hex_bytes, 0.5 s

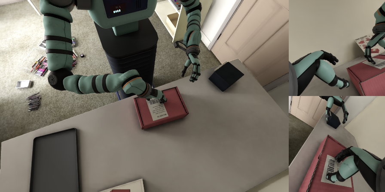R 52 584 238, 0 100 0, 100 0 -9, 47, tips 13 10 104, 18 69 105, 3 69 105. L 208 539 340, -30 66 -69, -32 61 73, 61, tips 12 -2 105, 18 -76 105, 3 -76 106. Base. Camera 1473, 0 91 40, 100 0 0

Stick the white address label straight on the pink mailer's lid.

6694CC6148008008006A58008008008008008008008008008048008028008008003F1800800800800800800800800800800800800
